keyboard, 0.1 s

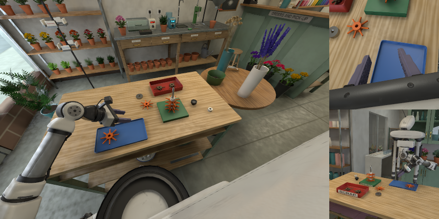R -202 445 348, 55 71 45, 64 0 -77, 55. Base. Camera 561, 0 75 66, 100 0 0

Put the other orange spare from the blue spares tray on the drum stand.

> a19 f9 s10
